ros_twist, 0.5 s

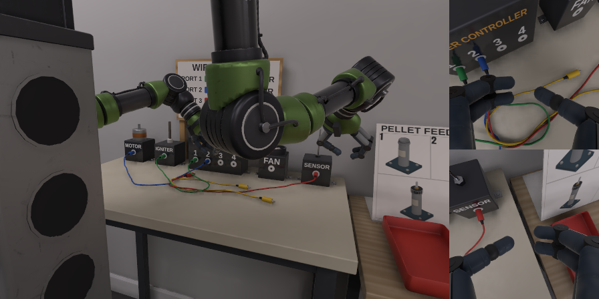R 504 -420 133, 48 -23 -85, -27 -96 11, 24, tips 0 -21 129, 12 21 131, -12 20 131. L 504 -22 98, 47 -19 -86, -50 -86 -8, 24, tips 0 21 130, 12 -20 131, -12 -20 131. Base. Camera -303 -366 312, 91 34 -22, 35 -93 2

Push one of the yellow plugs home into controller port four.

right_twist: {linear: {x: 0.000, y: 0.000, z: 0.000}, angular: {x: 0.00, y: 0.00, z: 0.00}}
right_gripper: {position: 0.024}
right_thumb: {thumb_x: 0.000, thumb_y: 0.000, thumb_z: 0.000}
right_index: {index_x: 0.000, index_y: 0.000, index_z: 0.000}
right_middle: {middle_x: 0.000, middle_y: 0.000, middle_z: 0.000}
left_twist: {linear: {x: -0.033, y: -0.061, z: -0.028}, angular: {x: 0.14, y: -0.13, z: -0.65}}
left_gripper: {position: 0.024}
left_thumb: {thumb_x: 0.000, thumb_y: 0.000, thumb_z: 0.000}
left_index: {index_x: 0.000, index_y: 0.000, index_z: 0.000}
left_middle: {middle_x: 0.000, middle_y: 0.000, middle_z: 0.000}
cmd_vel: {linear: {x: 0.000, y: 0.000}, angular: {z: 0.000}}
